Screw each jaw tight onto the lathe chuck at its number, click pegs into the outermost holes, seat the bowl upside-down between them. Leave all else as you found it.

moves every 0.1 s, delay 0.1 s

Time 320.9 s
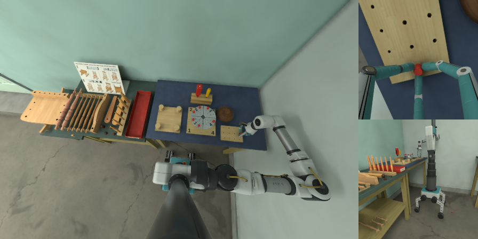C569 R628746314500600500578500563015t500486699i513507700m489507700e645655228

Rt500519492i477487489m524486488
Rt500523490i473484486m529484485
R498496499t500518494i479487490m523487490
R498493499m523487490e500503498
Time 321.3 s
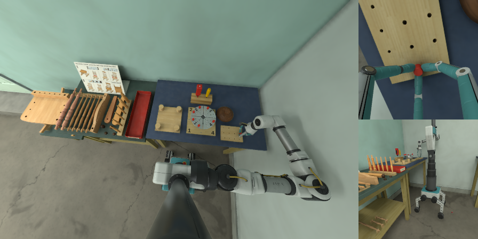C569 R628746314500600500578500563012t500488698i510507699m490506699e645655228

R499489499t500516494e500502497
R499488499i479486489e500502497
R499489500e500500498
Re500500499
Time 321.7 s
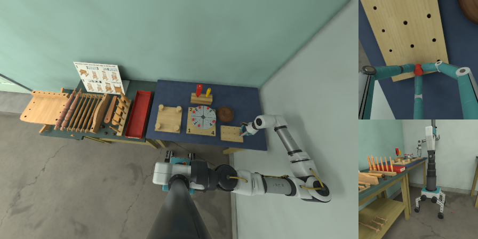C569 R628742314500600500578500563012t500487698i511507699m490506699e645654227

hold
hold
hold
R497494500t500523491i470481484m531482484
R494488502t500525490i468480482m533481482
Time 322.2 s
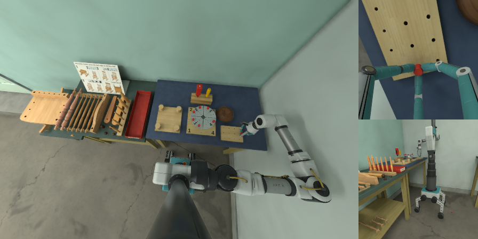C569 R628741314500600500578500563012t500487698i511507699m490506699e645654227

R484479508m533480482
R472472516i467479482
R458467526
R446465533
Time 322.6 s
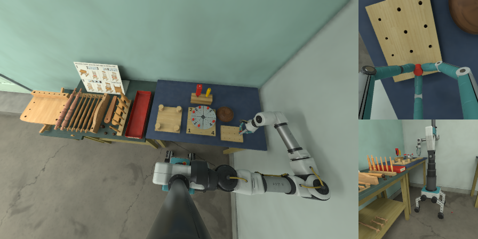C569 R623735317500600500578500563011t500488698i510506699m490506699e645654230

R437465538
R432466541e496492568
R430469542
R429471544i468477481m531483483
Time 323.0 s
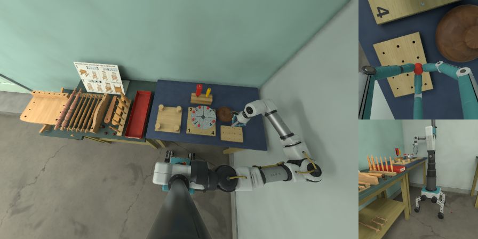C569 R604725329500600500578500563000t500492696i503505696m499499695e645655247

R429476543t500526488i470480481m530485483
R430481543t500530486i466477478m534483480
R443487534t500497503i504499503m496504505
R463493521i506495504m496504505
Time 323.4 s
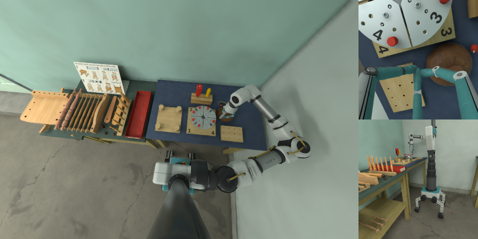C569 R583718343500600500578500563000t500492696i498507695m500498694e640651272

Rt500499502m497504504
Rt500504500i499494500m499502502
Rt500505500i496496499
Rt500505500
